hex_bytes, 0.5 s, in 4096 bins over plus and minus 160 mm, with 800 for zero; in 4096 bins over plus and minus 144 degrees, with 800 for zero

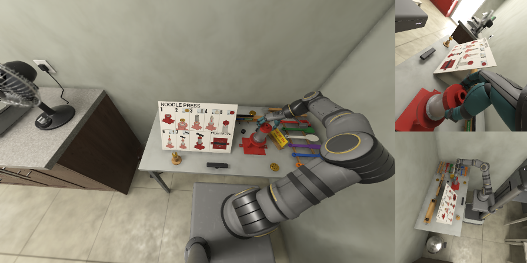R 350 537 416, 0 100 0, -96 0 28, 52, tips 13 5 105, 18 69 105, 4 69 105. Base. Head 3 54. Camera 737, 0 81 59, 100 0 0

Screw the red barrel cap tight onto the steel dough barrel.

7DE8087FB7FD802B4B8AD800800800800800800800800800800800800800800
